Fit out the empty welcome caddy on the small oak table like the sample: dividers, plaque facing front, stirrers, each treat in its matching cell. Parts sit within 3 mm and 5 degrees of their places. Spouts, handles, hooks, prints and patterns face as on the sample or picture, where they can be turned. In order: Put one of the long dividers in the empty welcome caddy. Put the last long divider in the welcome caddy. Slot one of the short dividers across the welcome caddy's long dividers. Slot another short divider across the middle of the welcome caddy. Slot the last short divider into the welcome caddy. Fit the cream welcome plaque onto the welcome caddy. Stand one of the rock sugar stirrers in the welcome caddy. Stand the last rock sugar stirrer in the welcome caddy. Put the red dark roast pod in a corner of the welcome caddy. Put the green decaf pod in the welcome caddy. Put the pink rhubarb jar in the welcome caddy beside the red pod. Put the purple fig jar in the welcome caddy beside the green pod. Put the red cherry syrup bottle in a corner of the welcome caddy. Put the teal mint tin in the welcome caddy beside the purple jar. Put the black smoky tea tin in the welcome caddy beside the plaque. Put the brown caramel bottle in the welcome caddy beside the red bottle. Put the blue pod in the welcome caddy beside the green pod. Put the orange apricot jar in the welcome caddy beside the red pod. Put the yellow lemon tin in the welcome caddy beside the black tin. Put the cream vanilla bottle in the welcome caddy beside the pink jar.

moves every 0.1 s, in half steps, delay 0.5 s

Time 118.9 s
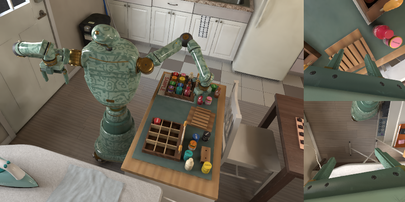C545 R375709493500600501599500489110e319680529 L603760519500600500591500541059e566675576

L570516603501480499500
L568522601501480499500
L568524601503478497500
L561526591503480497500
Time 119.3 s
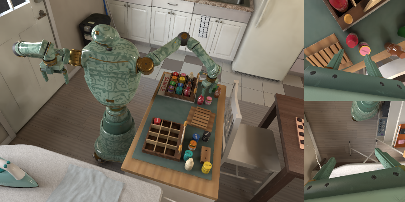C545 R375709493500600501599500489110e319680529 L619760541501600501586499552059e565679583

L550528574501484499500
L536526551501488499500
L522522526503492497500
L511514509
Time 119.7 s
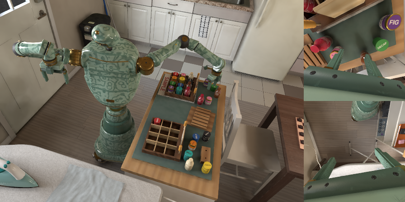C545 R375709493500600501599500489110e319680529 L633764563501600501577499564059e568689585

hold
hold
hold
hold
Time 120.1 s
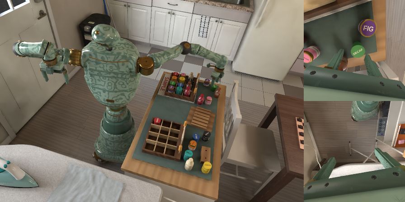C545 R376709493500600501599500489110e319680529 L643770578501600501569498572059e572698583

L500504500499500501500
L501510499499498504497e504522496
L501520499e509532497
L503528500500498503497e507536496
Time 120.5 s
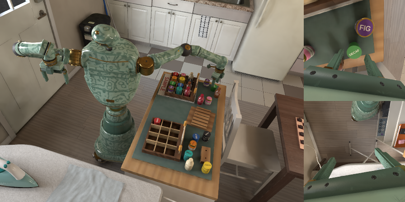C545 R375709493500600501599500489110e319680529 L644771578502600502569497573059e572699583

L501526499
L500518500499500501497
L499508501
L500502500500500500500
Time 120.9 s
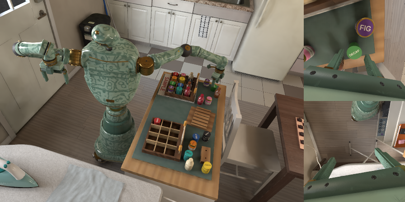C545 R375709493500600501599500489110e319680529 L644773578501600501568498573056e573703582

hold
L500498500500500500497
hold
L500500503500500500497
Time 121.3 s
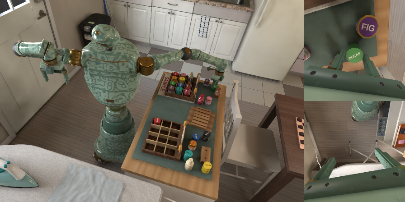C545 R375709493500600501599500489110e319680529 L644777578499600501568500573050e574707582

hold
L500500500
hold
hold
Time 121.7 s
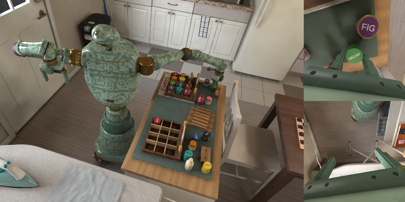C545 R375709493500600501599500489110e319680529 L644777578499600501568500573047e574707581

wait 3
L500502500
hold
hold
L497490497500502500500
L494476491500506500500
L486454480500518500500
L475436463499530499500
L461430443499546499500
